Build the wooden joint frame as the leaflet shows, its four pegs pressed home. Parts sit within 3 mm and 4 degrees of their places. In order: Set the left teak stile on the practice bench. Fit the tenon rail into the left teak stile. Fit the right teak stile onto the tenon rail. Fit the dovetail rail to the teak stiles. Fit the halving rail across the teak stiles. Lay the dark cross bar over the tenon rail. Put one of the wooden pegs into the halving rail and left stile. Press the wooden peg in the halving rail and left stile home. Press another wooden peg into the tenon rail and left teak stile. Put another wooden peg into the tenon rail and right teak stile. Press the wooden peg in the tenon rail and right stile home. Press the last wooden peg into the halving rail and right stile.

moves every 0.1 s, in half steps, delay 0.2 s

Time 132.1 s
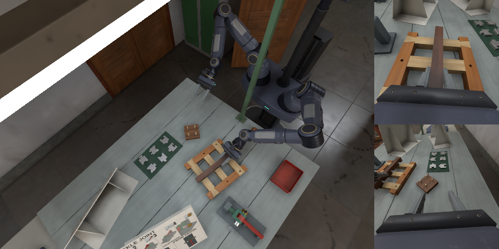C563 R491770434450557434420500560060e532700541 L521801334438563453439501580030e620720341

hold
L501502501
L501506501
L501512501
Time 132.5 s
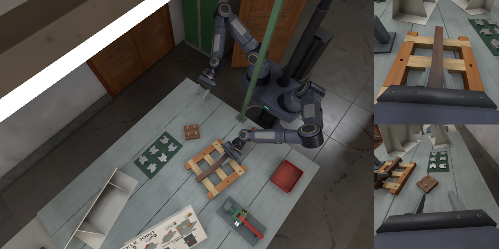C563 R491770434450557434420500560060e532700541 L521801334438563453439500580030e619720341

L503512500
hold
hold
hold
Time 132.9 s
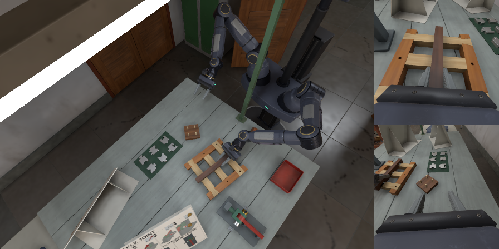C563 R491770434450557434420500560060e532700541 L521804334438563453439500580030e619722341

L501502501
L501506501
L501510501
L503510500
L503514500
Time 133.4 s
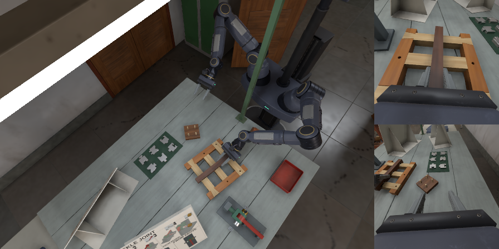C563 R491770434450557434420500560060e532700542 L521805334438563453439500580030e619723341

L501516501
L501516501
L501510501
L503504500
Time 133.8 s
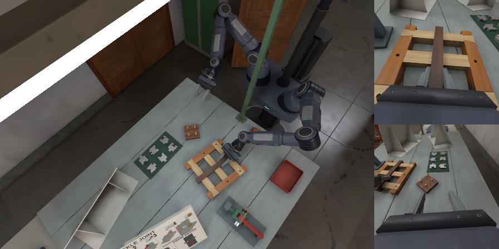C563 R491770434450557434420500560060e532700541 L521808334438563453439500580030e618726340

L503500500
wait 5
L501500501500500500516
hold
hold
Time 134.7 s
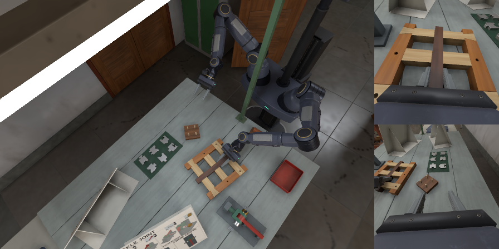C563 R491770434450557434420500560060e532700541 L521809334438563453439500580030e618727340

hold
L501498499
hold
L503492500
L506482503
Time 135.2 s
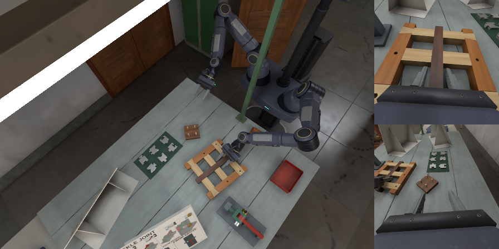C563 R491770434450557434420500560060e532700541 L521810334438563453439500580046e618727340

L511462508
L519440515
L513432529500504500478
L501438551500514500500
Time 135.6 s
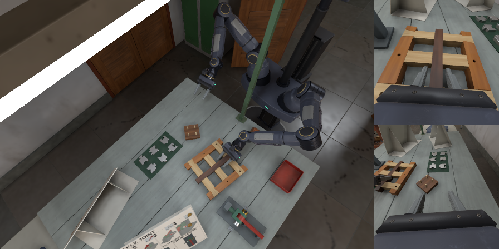C563 R491770434450557434420500560060e532700541 L523805335438563453439500580046e619724340

L480456570500524500500
L462474580500532500500
L452488584500536500500
L451492583500538500500
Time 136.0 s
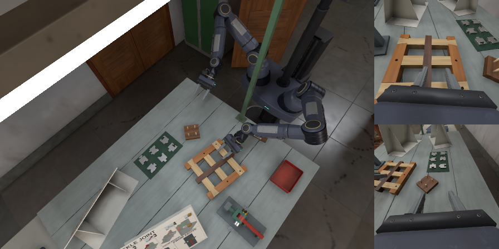C563 R491770434450557434420500560060e532700541 L521793346433563460449500586036e621714343

L451492586500538500500
L452492584500536500500
L451492586501536501500
L452490584501536501500
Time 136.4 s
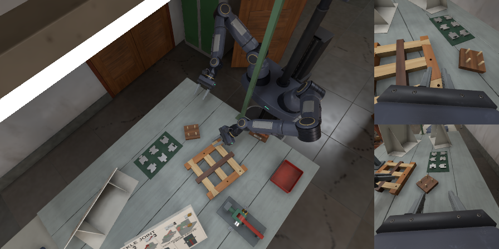C563 R491770434450557434420500560060e532700541 L511792364425563479473501596024e615713346

L455490582500536500500
L455490584500536500500
L455492582500536500500
L461494576500532500500
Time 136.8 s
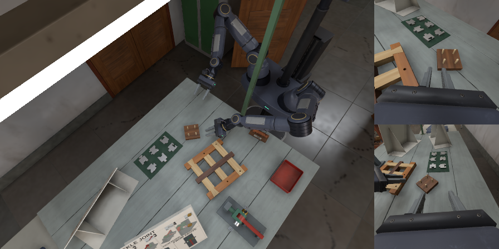C563 R491770434450557435420500560060e532700541 L501791381422563499499500600024e607712351

L470494557500524500500
L481494540501518501500
L492494520
L499498507500504500500
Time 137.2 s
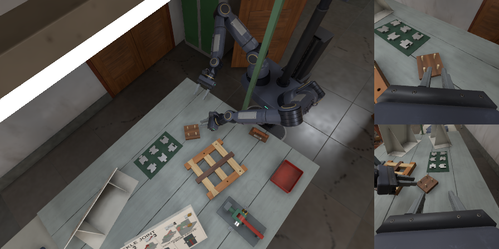C563 R491770435450557434420500560060e532700541 L492790395424563515519500598024e597707362

hold
hold
hold
hold
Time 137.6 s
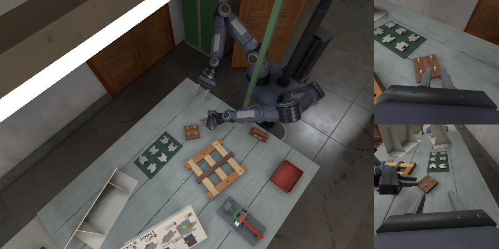C563 R491770435450557434420500560060e532700541 L492789397424563517522500597024e595705365

hold
L506498500
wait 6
L494506500
L484514502
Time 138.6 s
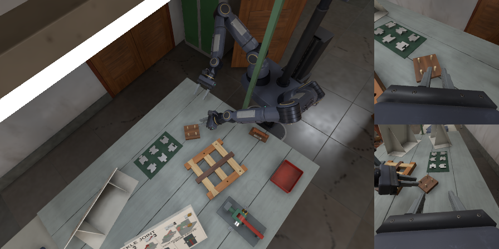C563 R491770435450557434420500560060e532700541 L492789397424563517522500597024e595705365

L469528503
L459536505500500503500
L465542505
L476540502
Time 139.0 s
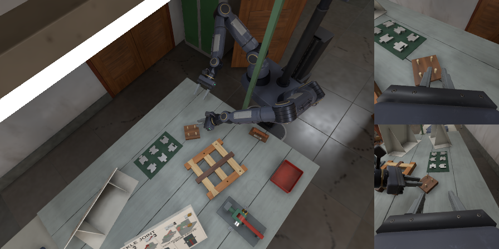C563 R491770435450557434420500560060e532700541 L487794397424563517522500597024e592708367

L487532502
L494522500
L501512499500498500500
L501504499
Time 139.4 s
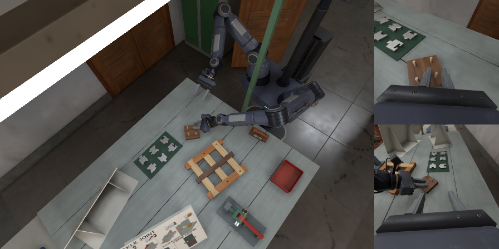C563 R491770435450557434420500560060e532700541 L482802398424562517523500597024e586718367

hold
hold
hold
L503498500500500500476
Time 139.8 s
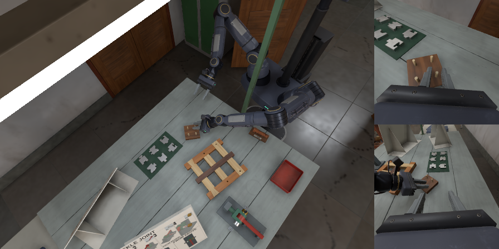C563 R491770435450557434420500560060e532700541 L481803398424563517522500598024e586720366

hold
hold
hold
hold
hold
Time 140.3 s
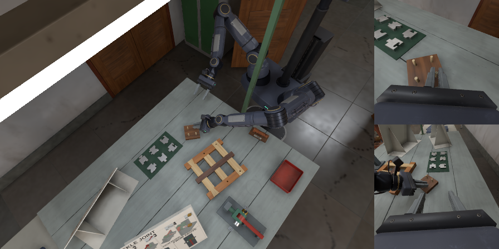C563 R491770435450557434420500560060e532700541 L481803398424563517522500598007e586720367

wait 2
L503484500
L503468500
L504448501
L508436497
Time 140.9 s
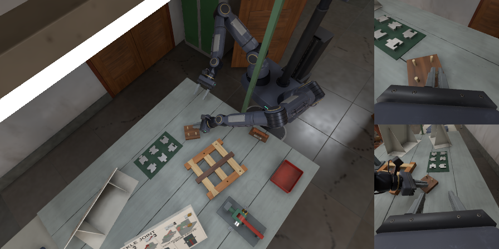C563 R491770434450557434420500560060e532700541 L481802398424563517522500598006e586719367

L531438471500490500500
L555458442500476500500
L575478419500468500500
L580490411500466500500
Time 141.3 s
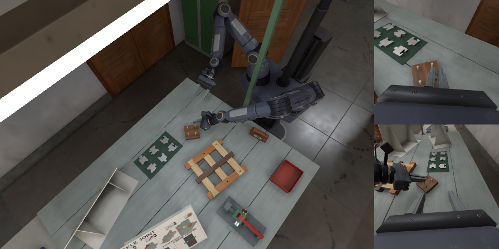C563 R491770435450557434420500560060e532700541 L483791396424563515520500598006e589706372

L582494412500466500500
L583498411500464500500
L583500411500464500500
L583500411500464500500
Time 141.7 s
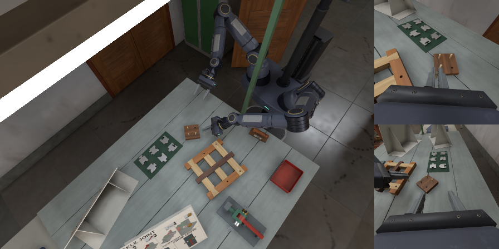C563 R491770434451557434420500560060e532700541 L499788379422563497496500600006e605709354

L583500413500466500500
L584500412500464500500
L584500412500464500500
L584498412500464500500
